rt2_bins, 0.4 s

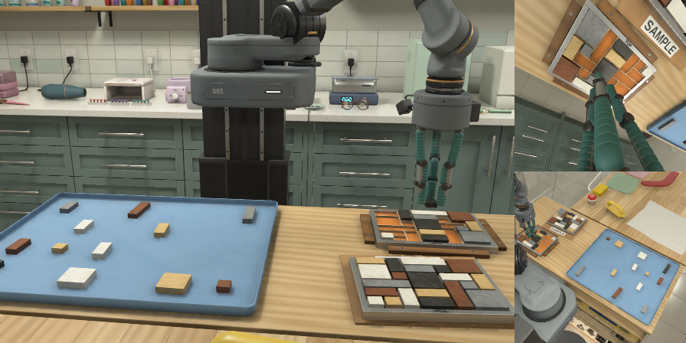R 378 432 70, 0 -1 -100, 99 -16 0, 25. Base. Camera 1324 215 406, -95 -12 -30, -12 99 0

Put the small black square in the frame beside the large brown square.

0 116 149 113 128 127 119 255 128 128 128
